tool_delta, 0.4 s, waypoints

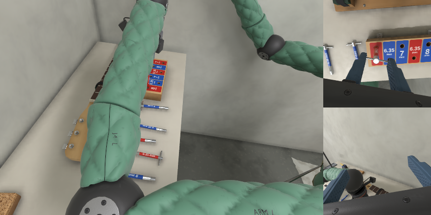R 30 67 723, -82 7 -56, -56 1 83, 110. L -23 388 545, -5 100 2, 42 0 91, 39. Camera 527, 6 74 67, 100 -8 0

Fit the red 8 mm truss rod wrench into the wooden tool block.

R500500501500500500500 L500501514500499500461
